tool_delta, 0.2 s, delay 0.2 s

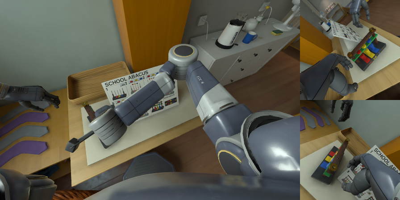R -179 469 174, 0 100 0, -59 0 80, 46, tips 16 17 125, 24 78 126, 7 77 126, -10 41 61, -22 40 55. L -468 449 246, 0 100 0, -92 0 -40, 46, tips 15 -16 124, 24 -77 126, 6 -78 126, -10 -40 66, -21 -39 60. Base. Head -11 57. Camera 689, 0 84 54, 100 0 0

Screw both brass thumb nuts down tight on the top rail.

R406480492500499489501t500499500i500500500m500501500r500499505l500500502 L500499499500500500499t500500500i500500500m500500500r500500500l500500500 B500500500 E499500
